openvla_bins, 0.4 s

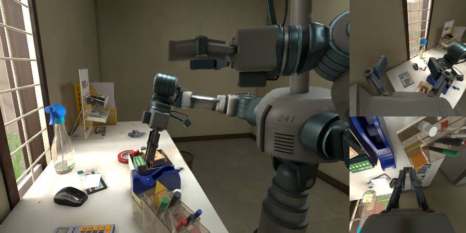R -75 116 568, -22 98 -1, 29 6 -96, 12. L 10 -94 302, -93 -5 36, 36 -12 92, 96. Base. Camera 429, 3 -97 -26

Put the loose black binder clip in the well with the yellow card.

143 161 107 167 76 107 0 128 128 127 128 128 128 255 128 128 128
